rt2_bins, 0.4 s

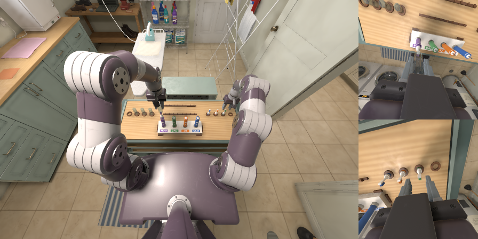R 539 -361 112, 0 1 -100, 0 -100 -1, 39. L 415 113 299, -1 0 -100, 0 -100 0, 25. Base. Head 0 60. Camera 10 -1 858, 50 0 -87, 0 -100 0

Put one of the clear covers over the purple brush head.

0 128 128 128 128 128 128 150 128 128 104 128 129 130 202 128 128 128 128 128
